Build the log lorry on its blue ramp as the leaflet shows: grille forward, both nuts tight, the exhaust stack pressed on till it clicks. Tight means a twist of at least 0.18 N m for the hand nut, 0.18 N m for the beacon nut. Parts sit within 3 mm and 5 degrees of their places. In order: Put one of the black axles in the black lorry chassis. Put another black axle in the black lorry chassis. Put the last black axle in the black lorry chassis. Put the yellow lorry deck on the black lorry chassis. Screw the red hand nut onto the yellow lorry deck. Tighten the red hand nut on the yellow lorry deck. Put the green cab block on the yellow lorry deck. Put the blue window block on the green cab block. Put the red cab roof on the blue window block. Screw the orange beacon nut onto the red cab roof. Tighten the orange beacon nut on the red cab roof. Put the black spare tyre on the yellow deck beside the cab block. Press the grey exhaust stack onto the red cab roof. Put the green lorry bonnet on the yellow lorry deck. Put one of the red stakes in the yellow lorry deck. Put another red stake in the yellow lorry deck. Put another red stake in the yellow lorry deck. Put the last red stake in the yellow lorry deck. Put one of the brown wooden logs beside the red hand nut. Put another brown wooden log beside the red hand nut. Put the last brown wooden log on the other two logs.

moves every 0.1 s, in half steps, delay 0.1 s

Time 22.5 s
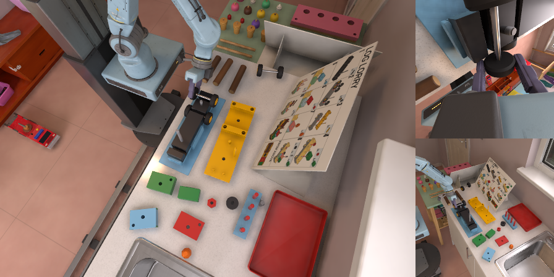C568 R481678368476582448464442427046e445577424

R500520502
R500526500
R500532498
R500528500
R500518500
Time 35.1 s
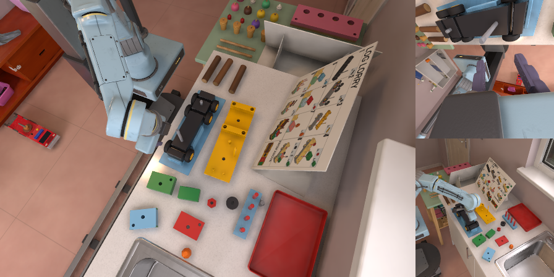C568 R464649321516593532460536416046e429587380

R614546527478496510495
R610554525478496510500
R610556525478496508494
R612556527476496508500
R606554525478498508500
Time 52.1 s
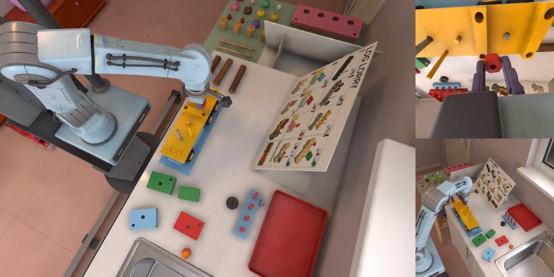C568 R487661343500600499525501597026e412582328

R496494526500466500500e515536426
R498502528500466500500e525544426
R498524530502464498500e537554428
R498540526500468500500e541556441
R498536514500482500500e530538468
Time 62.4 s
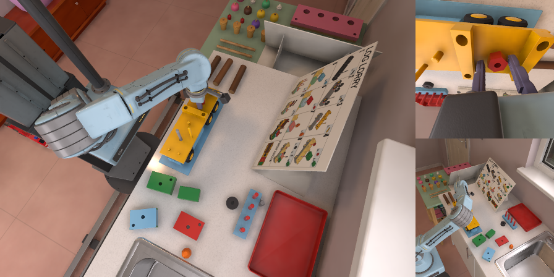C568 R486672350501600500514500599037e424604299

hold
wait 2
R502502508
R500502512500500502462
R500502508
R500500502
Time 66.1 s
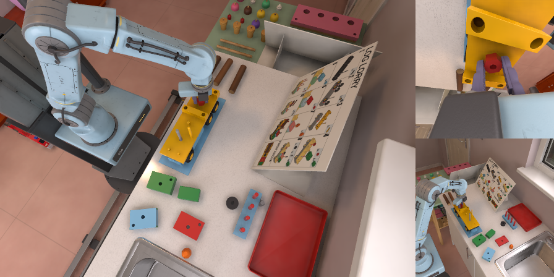C568 R489673355501600499400501507027e418582347

R492506488500610502500e496498510
R490506490500610502500
R488506492500610500500
R488506496500608502500
R488506498500596502500
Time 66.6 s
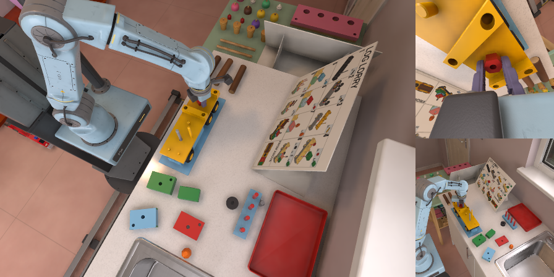C568 R488673352501600500457501590027e417581352

R490506500500576500500
R494506500500548502500
R498506500500520502500
hold
hold
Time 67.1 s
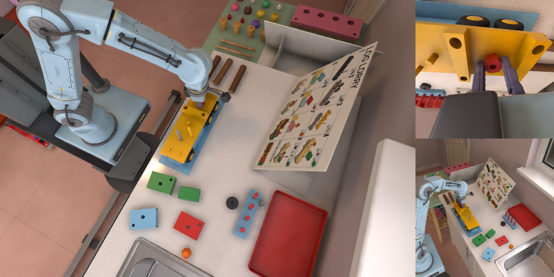C568 R486673351500600500515500599027e416580355

hold
hold
R500506502500500500511
hold
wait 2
R500500498
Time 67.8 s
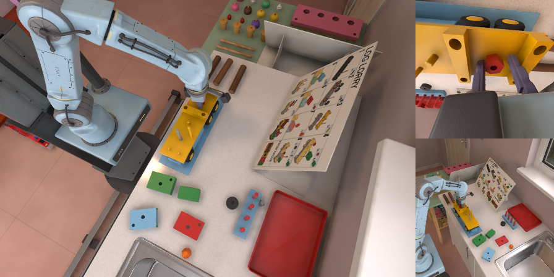C568 R486674351500600500515500599038e416580355

R498500492
R500500490500486500500
R504500494500464500500
R510500500500438500500
R514500504500412500500
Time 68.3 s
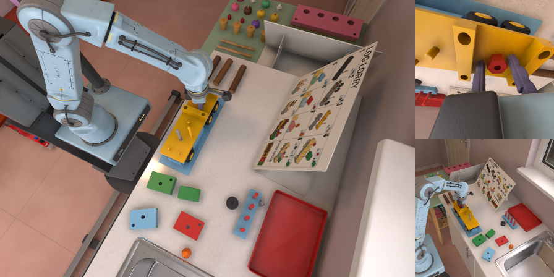C568 R486674350500600500496500600038e416581354

R514500504500396500500
R514500508500390500500e512506474
R512498512500390500500
R510500512500392500500
R506500516500390502500
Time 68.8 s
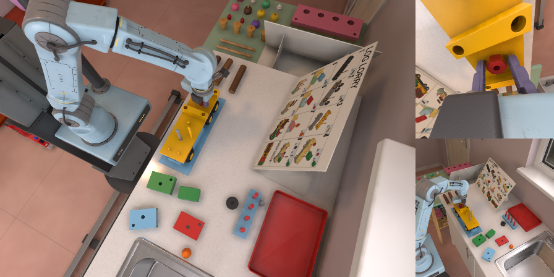C568 R490673352501600499414501551038e418582349

R502500516500390502500
R500500516500390500500
R496500516500392500500
R492500516500390500500
R490500514500390500500
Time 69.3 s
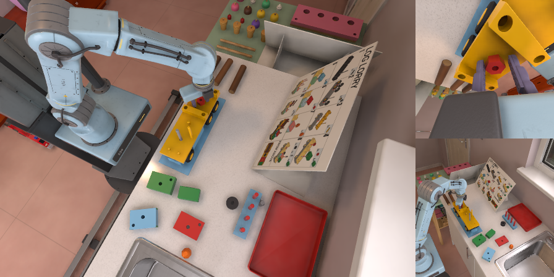C568 R490673357500600499413500451038e420583345

R488500510500392500500e494502474
R486500508500392502500
R484500504500388502500
R482500502500388500500
R482500498502392500500
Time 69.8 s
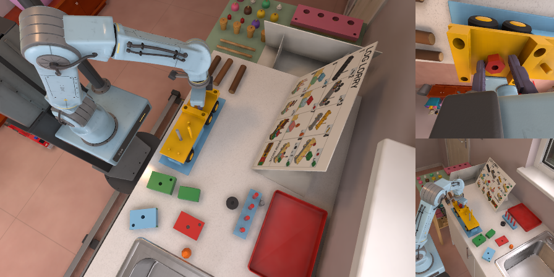C568 R486673359500600499499499400038e418583339

R484498494502394500500
R488500490500396500500
R488500490500394500500
R490500488500394500500e498506462
R494500486500394500500
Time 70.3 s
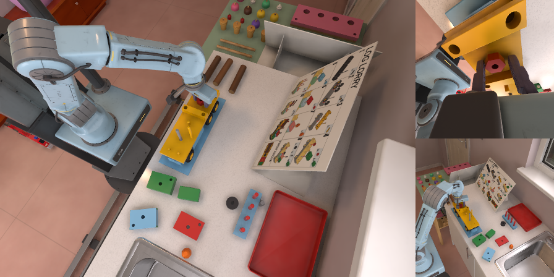C568 R482673357501600500584499446038e415583332

R496500484500396500500
R500500484500396500500
R502500484500394502500
R506502484500398502500
R510500488502398500500
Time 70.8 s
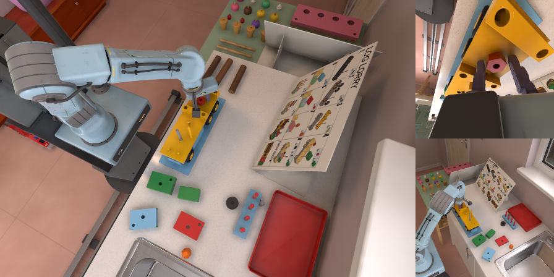C568 R482673353500600499591500542038e416586321

R512500488502394500500e515536446
R512500490500398500500e527556426
R512500492500414500500e525550438
R510500496500438500500e516528470
R506500502500464500500
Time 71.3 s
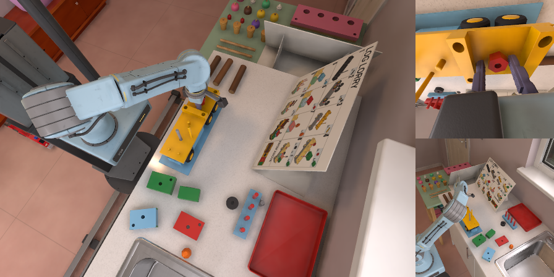C568 R485674350500600500525500597038e421596306

hold
hold
hold
hold
R500500506
R500500510500500500462
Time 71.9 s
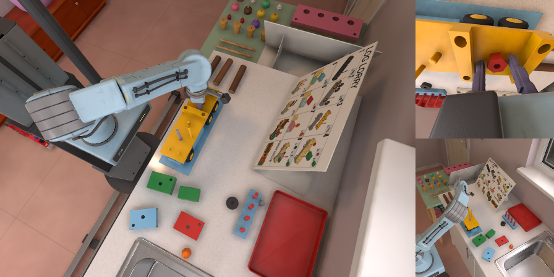C568 R486674350500600500514500599038e422598305

R500500508
hold
hold
hold
hold
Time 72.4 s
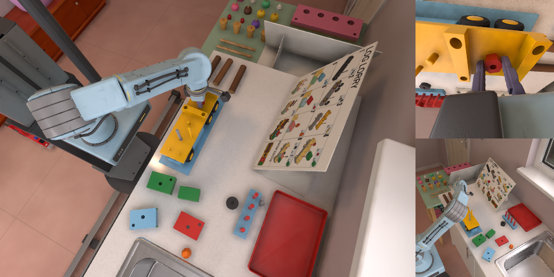C568 R486674352500600500514500599027e422598306

R500500500500504500500
R498500500500522500500
R494500502500546500500
R492502504500576500500e481458550
R490502506500598500500e473438586
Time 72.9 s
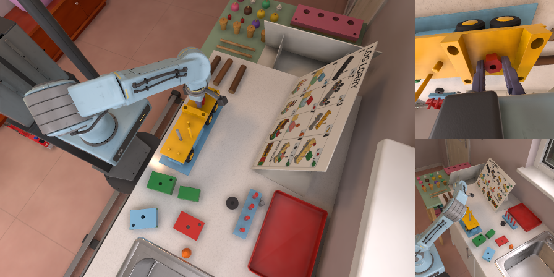C568 R485674352500600500539500592027e422596307

R492502508500606500500e477452576
R492502508500606500500
R496502508498606500500
R496502510500606500500
R500502510500606500500
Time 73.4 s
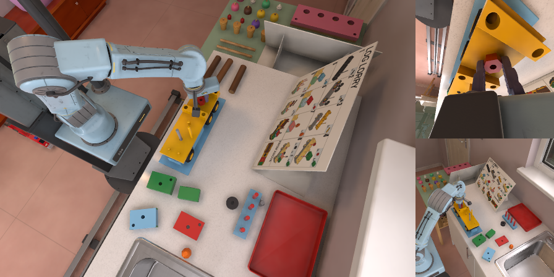C568 R483673354501600500598499518027e416585324

R500502510498606500500
R502502510498604500500
R504502508500606500500
R506502506500604500500
R508502506498606500500
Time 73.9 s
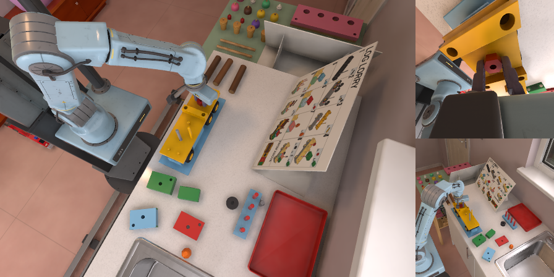C568 R484673357501600500568499427027e416582334

R510502502498606500500e508500520
R510502500500608500500
R510502498500610500500
R510502496500610500500
R508504492500610500500
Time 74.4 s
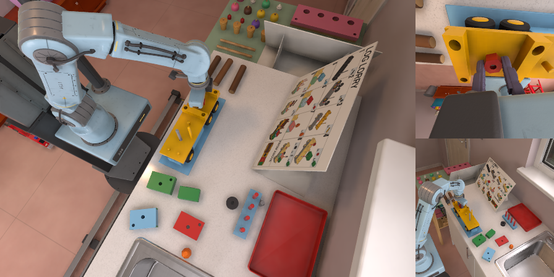C568 R487674358501600500473500404026e417582341

R508504490500610502500
R506504488500610502500
R504504488500612500500
R502504486500610500500
R500504486500610502500
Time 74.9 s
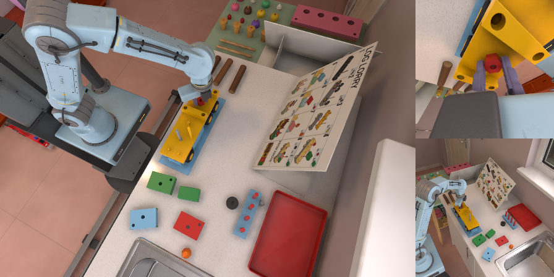C568 R489674356501600499403501476026e418582347

R496504486500610502500
R494504488500612502500e498500512
R492504490500610502500e498498512
R490504492500608502500e496498516
R490506494500608502500e496498518
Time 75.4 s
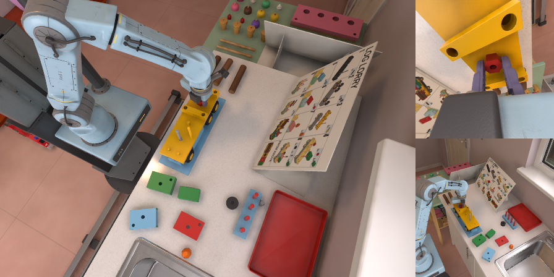C568 R488674352500600500430501572026e418581352

R488506496500610502500e494498520
R488506498500598502500e496498518
R492506500500574502500
R494506502500548502500
R498504502500524502500
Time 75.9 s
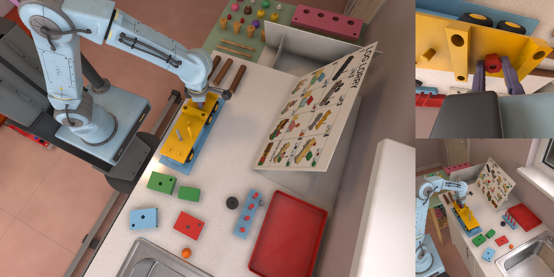C568 R486674351501600500508500600027e416581356

hold
hold
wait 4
R498504502
R498504500500502500510
R498504500500502500505
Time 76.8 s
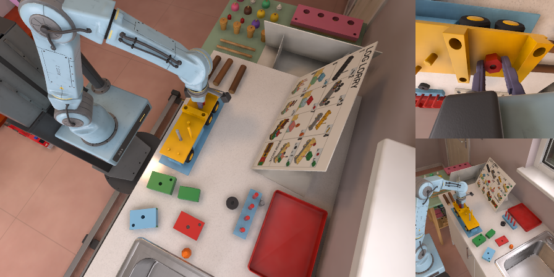C568 R486674351500600500513500599027e416581357

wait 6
R500502502
hold
hold
R500478502
R500450500
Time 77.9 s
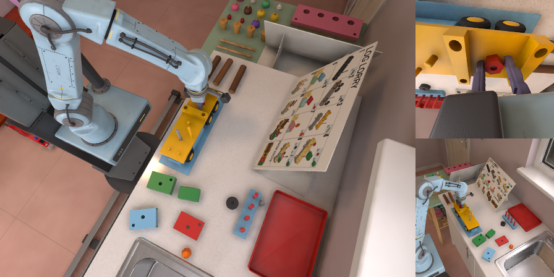C568 R486674351500600500514500599032e416581357

R498418496
R496400486500500500505
R479414456500502502500
R461442422500504502508
R451474401500506500500
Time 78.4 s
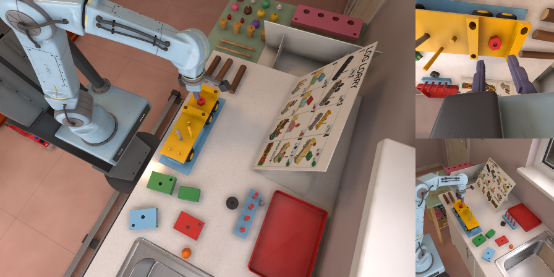C568 R484654347500600500514500599037e407576355

R445492395500506500506
R445500393500506500500
R445500391500506500506
R447500393500508500500
R447500393500508502506
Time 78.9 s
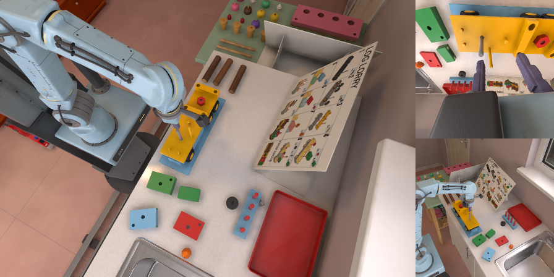C568 R469650318501600500520500598054e397574348

R445504391500506502500
R445510393498506500506
R451532401498506500500
R455558413500504500500
R469588436500504500500
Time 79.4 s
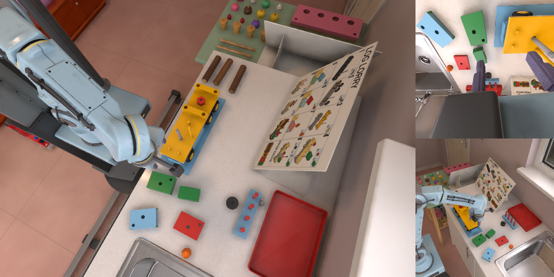C568 R454653289500600500526500597066e398574341

R482602464
R492596484
R496578496
R500552502
R500528502
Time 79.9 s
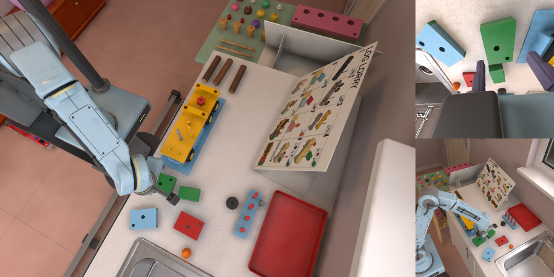C568 R449678279500600500528500596066e409580332

hold
R500502500
hold
hold
hold
R500518498
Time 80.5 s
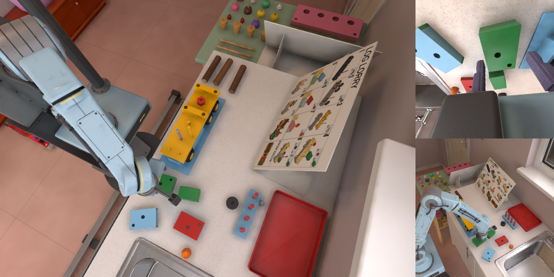C568 R449682279500600500528500596066e411581331

R500534496
R500534498
R500522504
R500510504
hold
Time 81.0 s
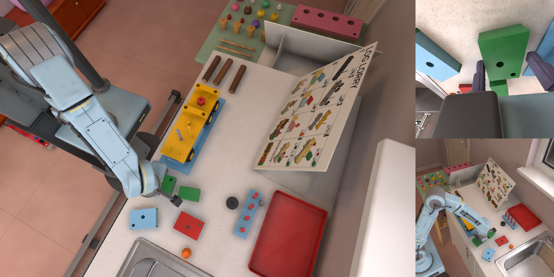C568 R449688279500600499528501596066e414583329

hold
R500500500500500498460
R500500500500500498460
R500500500500500500460
R500500500500500500460
R500500500500500500490
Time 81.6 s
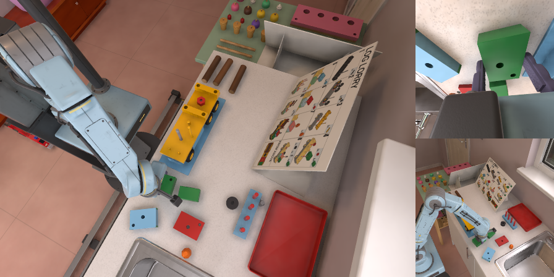C568 R449688279501600499528500596057e414583329

R500500500500500500490
R500500500500500500490
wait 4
R500476500
R502446502
R504414510500502500500
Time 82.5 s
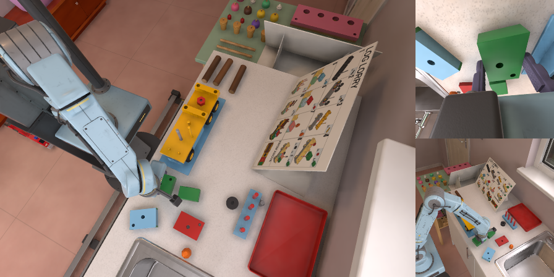C568 R449685279501600499527500596057e413582330

R510396518
R520388536500504502500
R529394556500508502500
R539408574500510500500
R543422585500510500500
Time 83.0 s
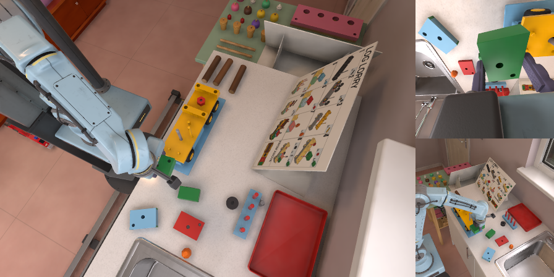C568 R454657289501600499532500595057e400575340

R547432593500510502500
R547442593502510500500
R539476578502510500500
R527510556500508500500
R514526530
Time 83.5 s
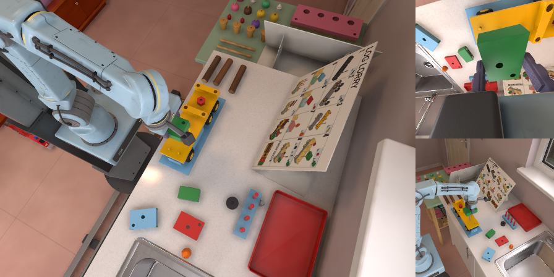C568 R466644312501600500541500591057e394573348

R504522510
R500512500
hold
hold
hold
hold
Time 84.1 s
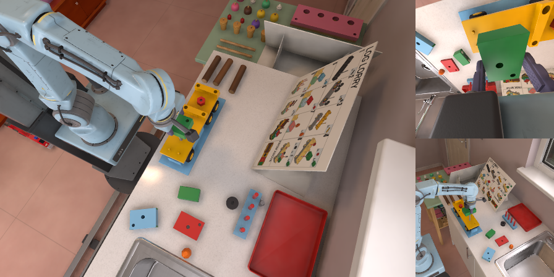C568 R467648315501600500541500591057e396573348

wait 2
R500510498
R500518496
R500520498
R498522500
R500532500
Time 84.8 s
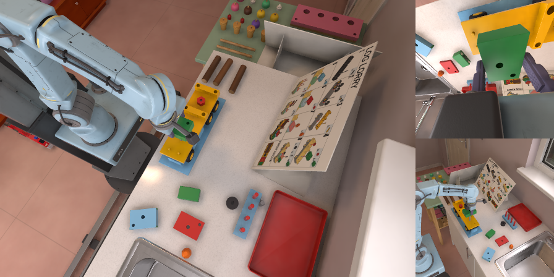C568 R467651314501600500541500591057e397574348

R500542500
R500548500
R500546500
R500546500
R500544500
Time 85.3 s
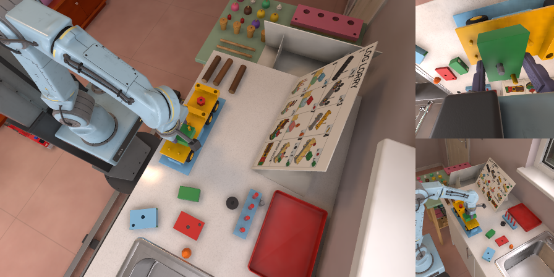C568 R467663314501600500541500591057e401575348

R500534500
R500522500e506504490
R500510500e500500492
hold
R500502500500500500500
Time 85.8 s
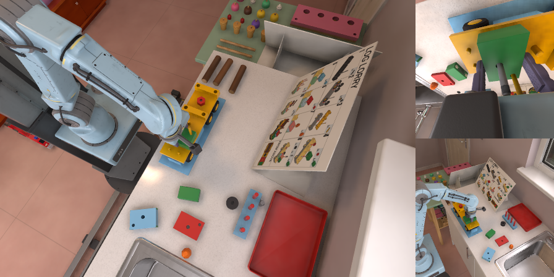C568 R467670314501600500542500591057e405576346

hold
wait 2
R500502500500500500510
R500502500500500500506
hold
hold
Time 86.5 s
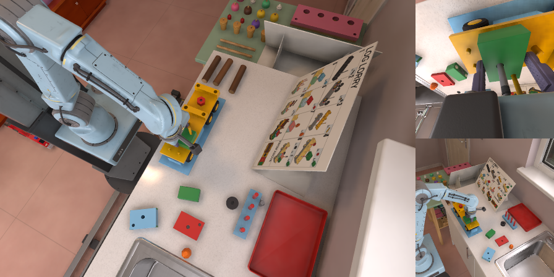C568 R467670314501600500542500591064e405576346

hold
hold
R498478498
R498452496
R500422498
R500404494
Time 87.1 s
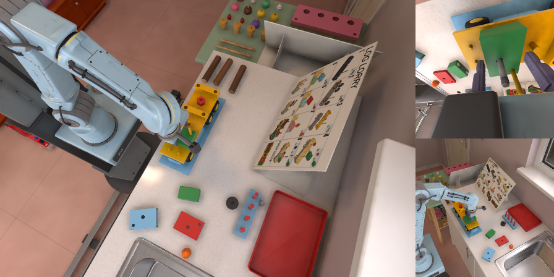C568 R467665314501600500542499591063e402575347

R488410470500492500500
R473438440500486500500
R465488418500482502500
R461528406500478502500
R459550401500476502500
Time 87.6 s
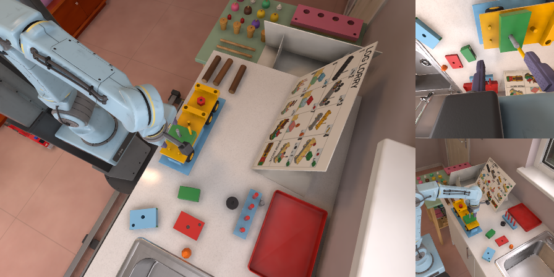C568 R462647303501600500533500594063e395573345

R457552401500478500500
R457550403500478500500
R457550403500478500500
R457550403500478500500
R457550401498478500503
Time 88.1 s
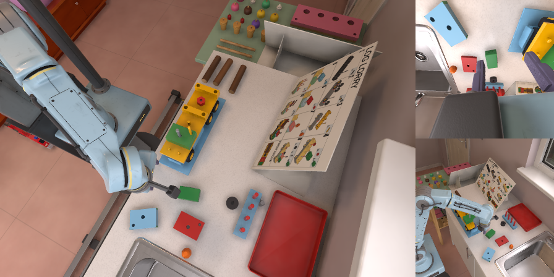C568 R450661275500600500512500599063e403577334

R461552406498478498500
R463554414500480498500
R473558438500486500500
R486560466498492500500
R496544488498496500500
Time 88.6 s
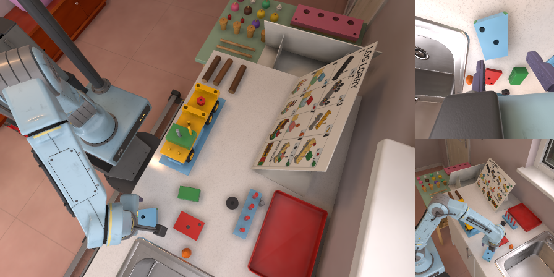C568 R440676252501600500493500600066e410585316

R498524498
R500510502
hold
hold
hold
